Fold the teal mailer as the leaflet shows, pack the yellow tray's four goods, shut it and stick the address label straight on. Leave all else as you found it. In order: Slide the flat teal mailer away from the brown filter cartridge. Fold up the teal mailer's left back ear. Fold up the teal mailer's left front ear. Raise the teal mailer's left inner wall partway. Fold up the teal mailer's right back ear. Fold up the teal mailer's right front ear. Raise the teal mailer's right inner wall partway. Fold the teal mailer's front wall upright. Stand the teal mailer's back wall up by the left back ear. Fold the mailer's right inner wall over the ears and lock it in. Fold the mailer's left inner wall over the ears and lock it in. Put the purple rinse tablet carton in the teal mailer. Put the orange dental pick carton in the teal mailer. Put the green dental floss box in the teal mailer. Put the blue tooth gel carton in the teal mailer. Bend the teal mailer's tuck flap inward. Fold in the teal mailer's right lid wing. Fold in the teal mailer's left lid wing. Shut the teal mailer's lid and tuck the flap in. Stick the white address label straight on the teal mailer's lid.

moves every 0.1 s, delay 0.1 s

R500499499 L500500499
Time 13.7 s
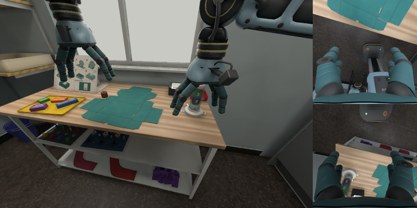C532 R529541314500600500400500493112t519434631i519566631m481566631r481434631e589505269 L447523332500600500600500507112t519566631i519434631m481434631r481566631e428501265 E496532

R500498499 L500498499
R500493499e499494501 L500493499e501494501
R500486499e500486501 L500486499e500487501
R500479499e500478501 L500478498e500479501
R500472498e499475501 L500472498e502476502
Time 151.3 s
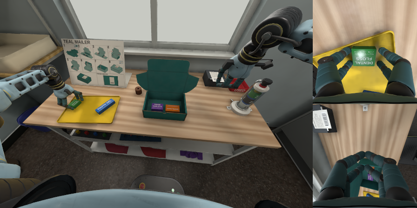C551 R571571339503597526491526404000t519494630i519507630m481505630r481492630e615528264 L372624356501600500535500594060t519538631i519462631m481462631r481538631e386551282 E506550

Lt500495500i500505500m500505500r500495500
Lt500495500i500505500m500505500r500495500
Lt500495500i500505500m500505500r500495500
Lt500499500i500501500m500501500r500499500
Lt500497499i500506499m500506499r500494499
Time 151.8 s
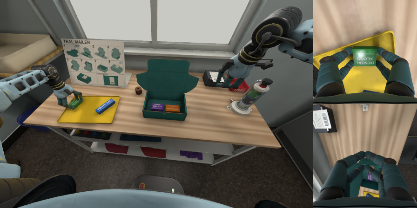C551 R571571339503597526491526404000t519494630i519507630m481505630r481492630e615528263 L372624356501600500535500594048t519532631i519467631m481468631r481532631e386551282 E506550

Lt500493499i500512498m500512498r500489498
Lt500491498i500515497m500515497r500486497
hold
hold
Lr500487498
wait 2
L501483499
L502467499e499486498
L508458498
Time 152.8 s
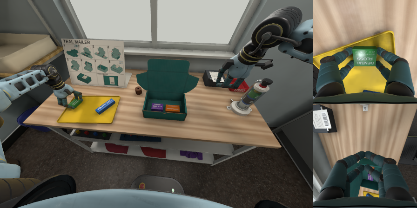C551 R571571339503597526491526404000t519494630i519507630m481505630r481492630e615528263 L372621355501600500535500594047t519531630i519468631m481468631r481532631e386549281 E506550

L516460497500499500500
L531469496499498500500
L545478496499497500500
L556485496500497500500
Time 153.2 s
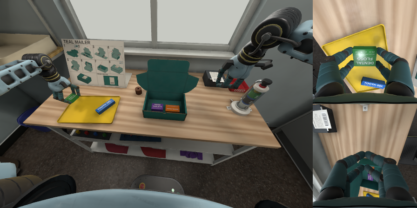C551 R571572339503597526491526404000t519494630i519507630m481505630r481492630e615529264 L379609355500600500533500594047t519531630i519468631m481468631r481532631e384545279 E506550

Ri500497499 L562489495500497500500
L565491494500497500500
L567492494499496499500
Ri500497498r500504499 L567492494499496499500e510491512
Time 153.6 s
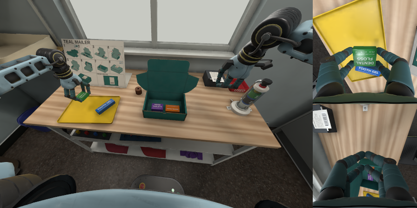C551 R571572339503597526491526404000t519494630i519507631m481505630r481492630e615529264 L399605354499600500530500595047t519531630i519468631m481468631r481532631e385544279 E506550

L567492494500496499500
L567492493500496499500
L567492493500496499500
L566492494500497499500
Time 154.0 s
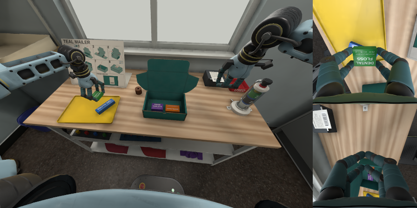C551 R571572339503597526491526404000t519494630i519507630m481505631r481492631e615528264 L422602352500600500525500597047t519531630i519468631m481468631r481532631e389540284 E506550

L566492494500497499500
L566493494499497499500e528490525
L566493494499496499500e532489526
L566494495500496499500
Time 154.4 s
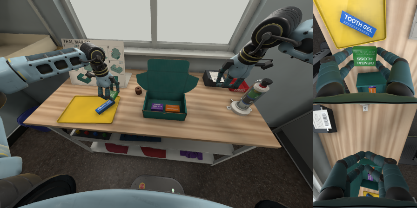C551 R571571339503597526491526404000t519494630i519507630m481505631r481492631e615528263 L445600350500600500521500598047t519531630i519468631m481468631r481532631e398537293 E506550

Ri500496499 L566495495500497499500
L565497494500497499500
L565498494500497500500
L565500495500497500500
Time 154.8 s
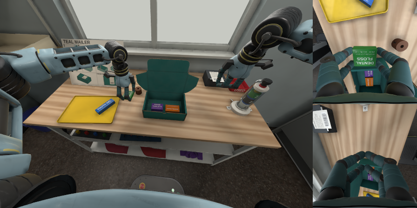C551 R571572339503597526491526404000t519494630i519507630m481505631r481492631e615528263 L468598349500600500517500599047t519531630i519468631m481468631r481532631e411535301 E506550

L565501495
L565502495500498499500
L565503495501498499500e554500512
L565503495501497499500
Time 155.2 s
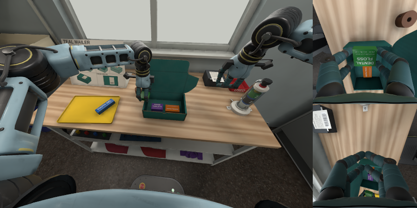C551 R571572339503597526491526404000t519494630i519507630m481505631r481492631e615528263 L490599348499600499514501599047t519531630i519468631m481468631r481532631e429535307 E506550

L565503495
L565503495501498499500
L562505496501498499500
L552512496501498499500
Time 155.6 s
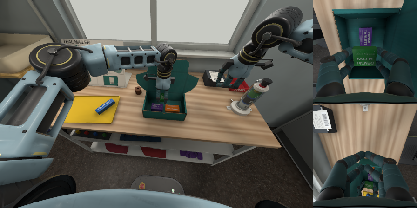C551 R571572339503597526491526404000t519494630i519507630m481505631r481492631e615528263 L513600346499600499511501599047t519531630i519468631m481468631r481532631e450537308 E506550

L540522497
L523534498501499499500
L510543499
L502541500
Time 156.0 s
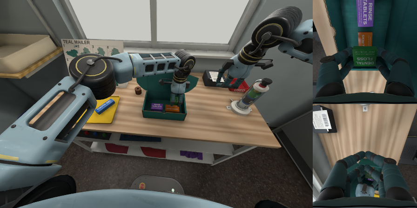C551 R571572339502597526491526404000t519494630i519507630m481505631r481492631e614528264 L526609346499600500510500600047t519531630i519468631m481468631r481532631e461544307 E506550

L499532500
L498518500
L499508499
hold
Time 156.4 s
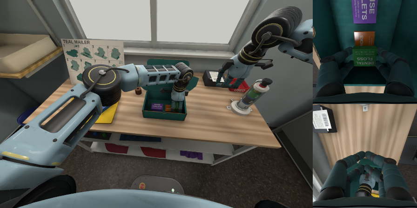C551 R571572339502597526491526404000t519494630i519507630m481505631r481492631e615528263 L527619346500600500510500600047t519531630i519468631m481468631r481532631e462548307 E506550

hold
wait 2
L498499499
L497499499
hold
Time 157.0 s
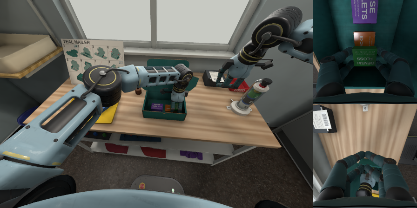C551 R571572339502597526491526404000t519494630i519507630m481505631r481492631e614528263 L527619346500600500510500600047t519531630i519468631m481468631r481532631e462548307 E506550

L497499499
hold
hold
hold
Lt500494499i500510498m500510498r500490498
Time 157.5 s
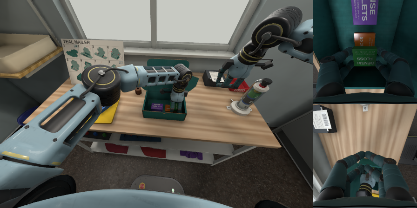C551 R571572339502597526491526404000t519494630i519507630m481505631r481492631e615528263 L526619346500600500510500600049t519532631i519467631m481467631r481533631e462548307 E506550

Lt500498500i500503500m500503500r500497500
Lt500501500i500499500m500499500r500501500
Lt500503500i500497500m500497500r500503500
Lt500505500i500496500m500496500r500505500
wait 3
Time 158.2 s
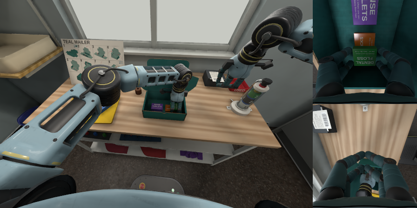C551 R571572339502597526491526404000t519494630i519507630m481505631r481492631e615528263 L526619346500600500510500600058t519537631i519463631m481463631r481537631e462548307 E506550

Lm500499500
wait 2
L499481499t500495500i500505500m500505500r500495500
L498463499
L495452499500499500500t500495500i500505500r500495500
L489453499t500495500i500505500m500505500r500495500
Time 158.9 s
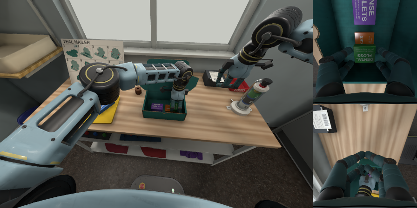C551 R571572339502597526491526404000t519494630i519507630m481505631r481492631e614528263 L526612346500600500509500600050t519533631i519466631m481466631r481534631e460543307 E506550

L474465500500497500500t500498500
L457478501499494500500t500495500i500509499m500509499r500491499
L444489502499492500500t500499501i500503500m500503500r500497500
L436495503499491500500t500495500i500507499m500507499r500493499
